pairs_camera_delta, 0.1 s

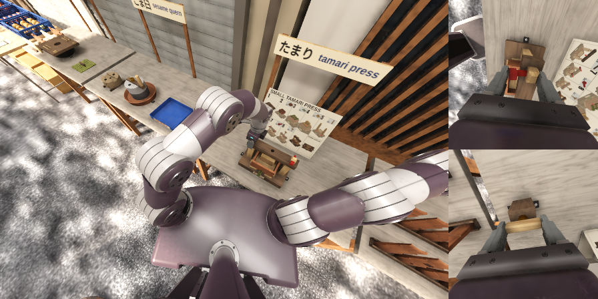R 648 208 737, 0 48 88, -84 -48 27, 69. L 148 -42 763, 3 44 90, 55 -76 35, 59. Base. Camera 872, 0 -48 -88

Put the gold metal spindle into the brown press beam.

R: position x=+0 y=-1 z=+0 rotation rx=+0.0 ry=+0.1 rz=+0.0 grip=-10 | L: position x=+4 y=-5 z=+4 rotation rx=+0.4 ry=+0.4 rz=-0.2 grip=-40 | base forward=+0 left=+0 turn_left=+0.0
